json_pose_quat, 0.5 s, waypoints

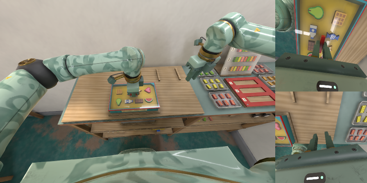R 453 -293 147, 0 0 -100, 25 -97 0, 25. L 420 -3 85, 1 0 -100, 100 -1 1, 11. Base. Camera 160 -5 487, 56 -4 -83, -7 -100 0
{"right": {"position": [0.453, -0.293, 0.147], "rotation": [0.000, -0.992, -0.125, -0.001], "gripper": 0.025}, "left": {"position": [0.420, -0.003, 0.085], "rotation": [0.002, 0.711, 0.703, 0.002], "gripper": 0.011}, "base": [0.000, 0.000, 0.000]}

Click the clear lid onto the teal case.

{"right": {"position": [0.452, -0.293, 0.146]}, "left": {"position": [0.419, 0.001, 0.096], "gripper": 0.023}}
